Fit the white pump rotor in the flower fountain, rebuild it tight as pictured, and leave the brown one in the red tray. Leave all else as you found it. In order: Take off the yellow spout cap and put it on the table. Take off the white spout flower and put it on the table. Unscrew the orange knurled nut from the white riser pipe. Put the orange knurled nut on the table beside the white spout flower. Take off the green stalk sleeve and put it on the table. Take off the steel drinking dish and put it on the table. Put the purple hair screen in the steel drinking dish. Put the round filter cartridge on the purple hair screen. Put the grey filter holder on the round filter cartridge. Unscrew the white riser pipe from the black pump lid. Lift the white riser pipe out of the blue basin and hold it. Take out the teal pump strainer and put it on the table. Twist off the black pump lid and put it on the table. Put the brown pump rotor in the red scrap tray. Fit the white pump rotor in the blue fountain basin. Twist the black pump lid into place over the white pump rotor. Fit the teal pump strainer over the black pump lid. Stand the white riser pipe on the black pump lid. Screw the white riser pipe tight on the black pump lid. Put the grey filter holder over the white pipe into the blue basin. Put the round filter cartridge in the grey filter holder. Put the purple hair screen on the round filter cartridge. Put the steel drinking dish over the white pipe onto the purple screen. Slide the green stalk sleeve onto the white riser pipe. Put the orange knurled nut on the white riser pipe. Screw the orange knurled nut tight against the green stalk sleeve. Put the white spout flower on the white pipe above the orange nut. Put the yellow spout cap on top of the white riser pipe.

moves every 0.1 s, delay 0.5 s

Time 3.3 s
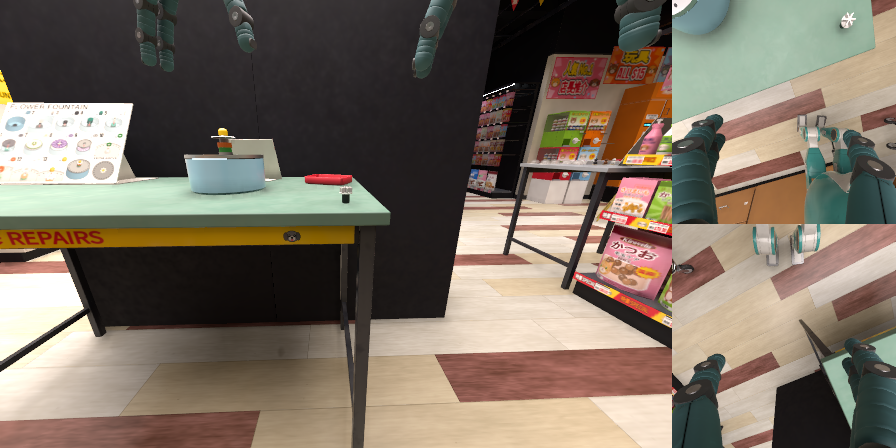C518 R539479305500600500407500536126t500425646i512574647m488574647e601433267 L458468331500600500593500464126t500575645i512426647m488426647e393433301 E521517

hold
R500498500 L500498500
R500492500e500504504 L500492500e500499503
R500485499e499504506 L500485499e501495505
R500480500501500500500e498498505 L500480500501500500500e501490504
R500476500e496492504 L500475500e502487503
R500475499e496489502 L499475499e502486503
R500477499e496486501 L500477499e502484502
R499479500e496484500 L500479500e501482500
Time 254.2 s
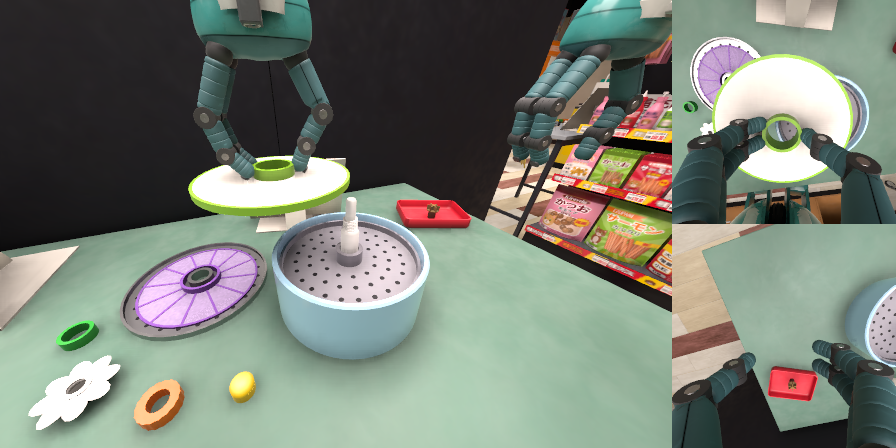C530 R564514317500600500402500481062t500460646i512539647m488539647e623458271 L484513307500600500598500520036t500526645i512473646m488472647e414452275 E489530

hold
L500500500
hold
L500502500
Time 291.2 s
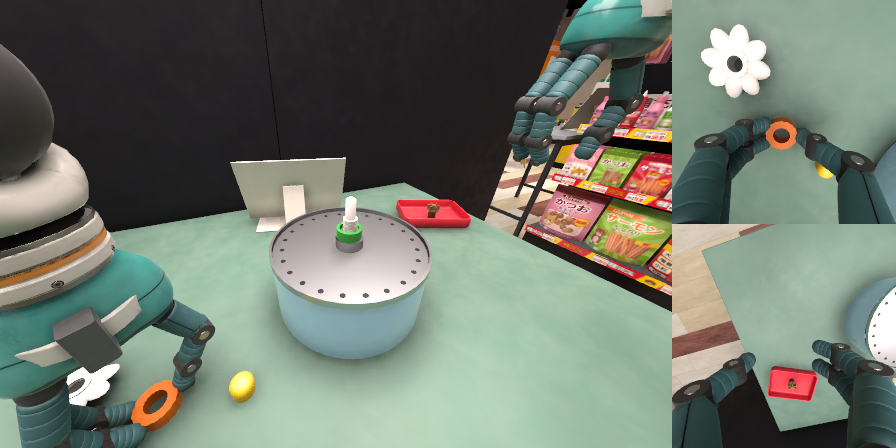C530 R564513317500600500402500481062t500460646i512539647m488539647e623458271 L458557272500600500563500577024t500520645i512479646m488478647e387475259 E489530

L532464524500459500500e530484521
L534467525500458500500e533486521
L535469527500457500500e535486519
L536471528500455500500e538486518
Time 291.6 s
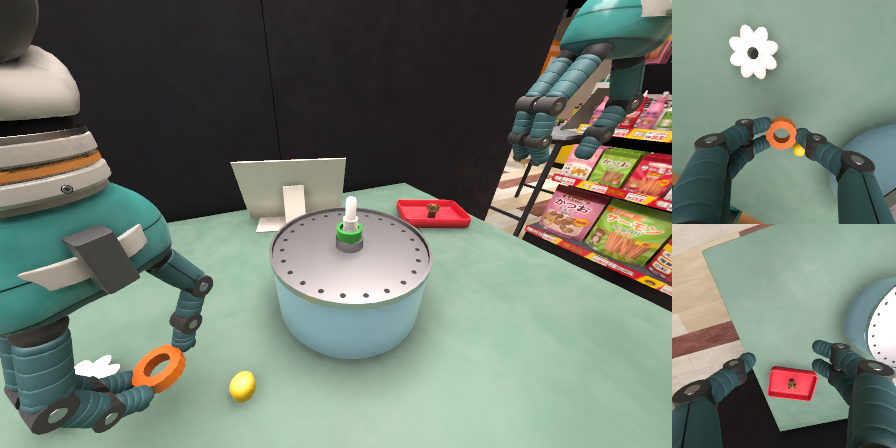C530 R564513317500600500402500481062t500460646i512539647m488539647e623458271 L462544275500600500537499593024t500520645i512479646m488478647e390470262 E489530

L538474529500453500500e540486516
L538479529500451500500e541488514
L534485526500452499500e538490510
L528494521500456499500
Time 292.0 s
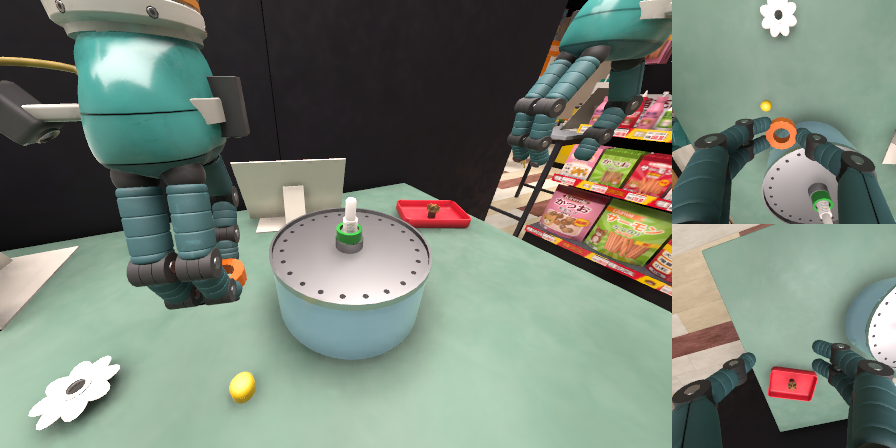C530 R564514317500600500402500481062t500460646i512539647m488539647e623459271 L476528285500600500476500597024t500520645i512479646m488478647e402462271 E489530

L518502514501467500500
L509509507501479500500
L503507503500489499500
hold
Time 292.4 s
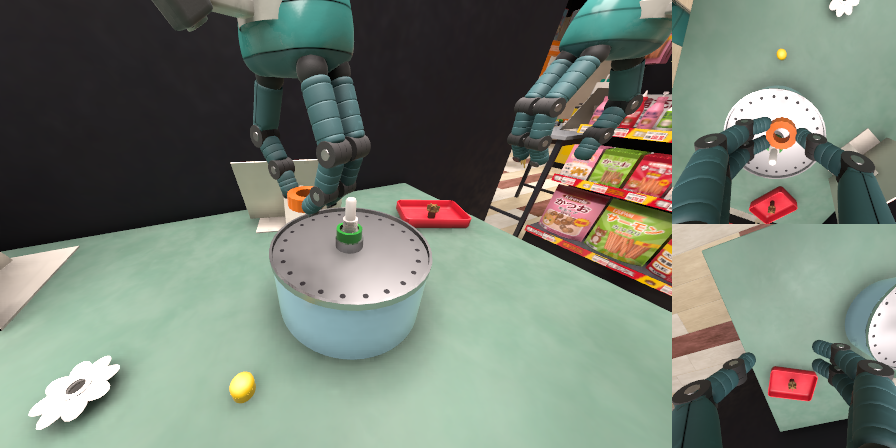C530 R564514317500600500402500481062t500460646i512539647m488539647e623458271 L492516298500600500418500557024t500520645i512479646m488478647e420456278 E489530

L500500500501500500500
hold
hold
L500509500
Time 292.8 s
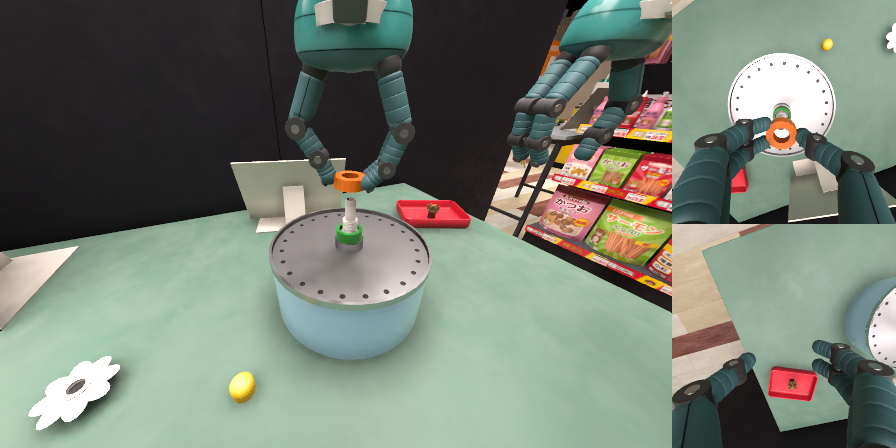C530 R564514317500600500402500481062t500460646i512539647m488539647e623459271 L501517305500600500400500509024t500520645i512479646m488478647e430456280 E489530

L500518500
L500521499
L500519499
L500515500t500485495i500514495m500515495
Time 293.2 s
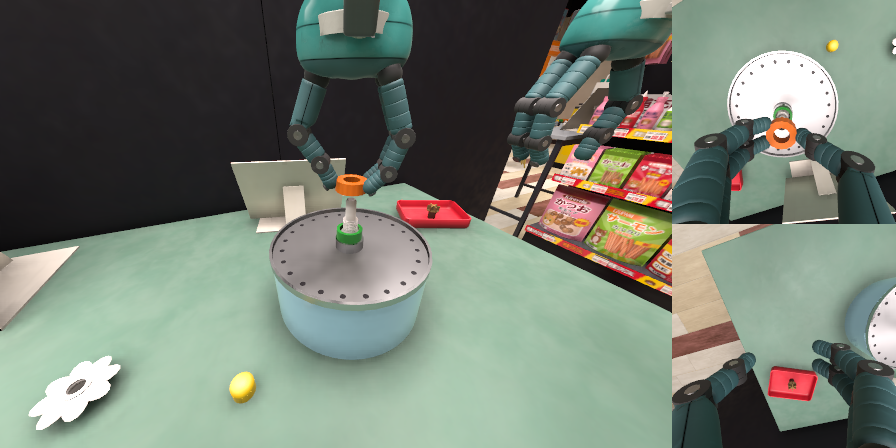C530 R564514317500600500402500481062t500460646i512539647m488539647e623458271 L501517305500600500400500506024t500520645i512479646m488478647e430456280 E489530

L500511500
L500506500
L500502499499500500500
hold
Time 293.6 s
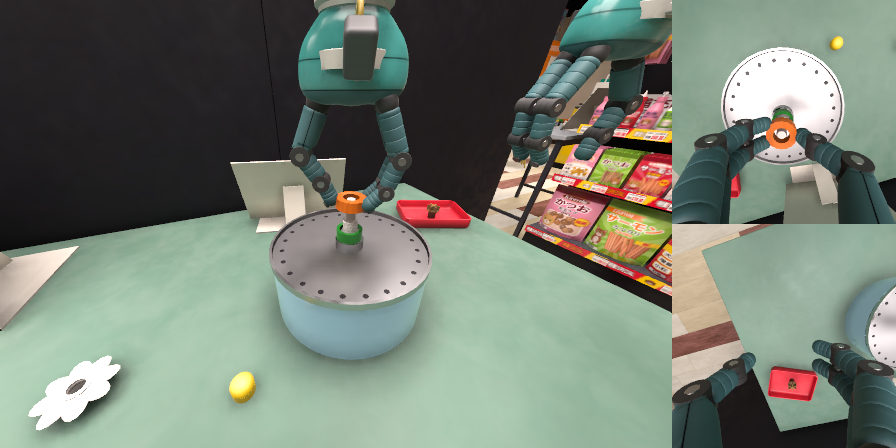C530 R564514317500600500402500481062t500460646i512539647m488539647e623458271 L501523305500600500400500506024t500520645i512479646m488478647e430459280 E489530

hold
L500501500500524500500
L500501500500548500500
L500501500500556500500
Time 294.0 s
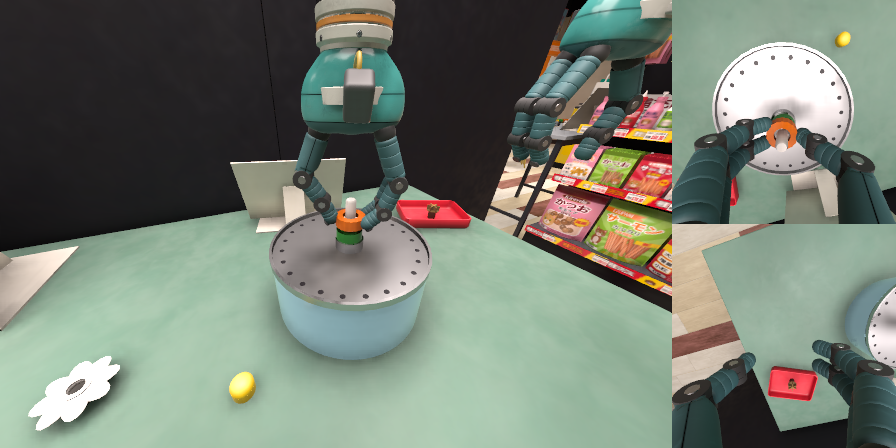C530 R564514317500600500402500481062t500460646i512539647m488539647e623458271 L501528305500600501400500506024t500521645i512479646m488479646e431462280 E489530

L500501500500558500500
L500501500501558500500
L501501500501557500500
L501501500500557500500
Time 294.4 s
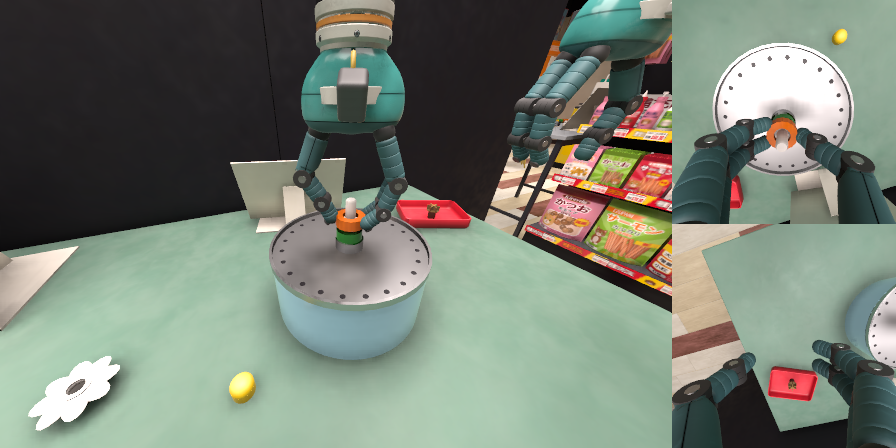C530 R564514317500600500402500481062t500460646i512539647m488539647e623458271 L501528305500600500402500520024t500521645i512479646m488479646e431462280 E489530

L501501500500557501500
L501501499500557500500
L501501499500557500500
L501501499500557500500
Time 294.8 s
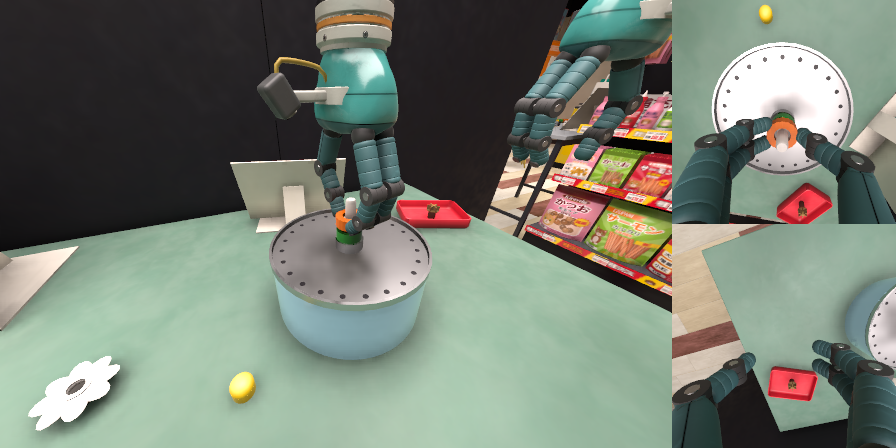C530 R564514317500600500402500481062t500460646i512539647m488539647e623458271 L502528305500600500452500587024t500521645i512480646m488479646e431463280 E489530

L501501499501558500500
L501501498501558500500
L501501498500557500500
L501501498500557500500t500483494m500513496
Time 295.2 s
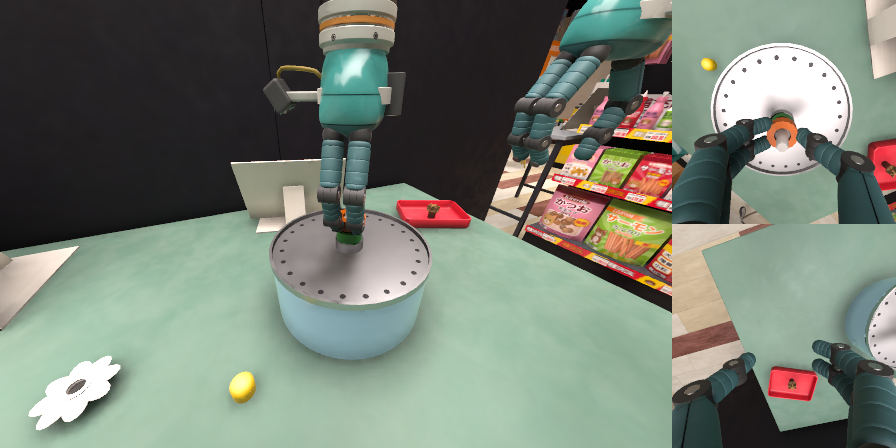C530 R564514317500600500402500481062t500460646i512539647m488539647e623458271 L502528306500600500535500594025t500521645i512480646m488479646e431463281 E489530

L500501498500557500500
L500501498500557500500
L500501498500556500500
L500501498500556500500
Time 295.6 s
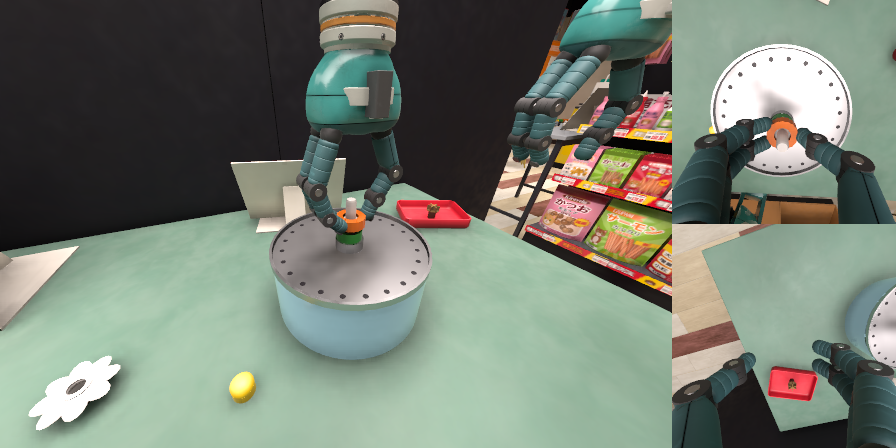C530 R564514317500600500402500481062t500460646i512539647m488539647e623458271 L502528305500600500594500534024t500521645i512480646m488479646e431464281 E489530

L499501498500556500500
L499501498500557500500
L499501498500557500500
L499501499500557500500
